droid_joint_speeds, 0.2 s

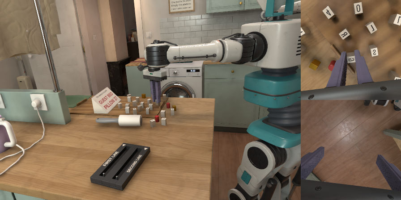R joints -18 122 24 116 -61 80 -145, 374 -343 174, 0 0 -100, 0 100 0, 128. L joints 96 72 -100 100 91 -86 -44, 437 409 44, 0 0 -100, 95 32 0, 19. Torso joints 394. Base. Camera -518 904 433, 85 -41 -34, -46 -89 -8

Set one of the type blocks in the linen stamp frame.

[0.00, 0.00, 0.00, 0.00, 0.00, 0.00, 0.00, 0.00, 0.18, 0.15, 0.16, 0.07, 0.10, -0.32, -0.03, 1.00, 0.000, 0.000, 0.000, 0.00]
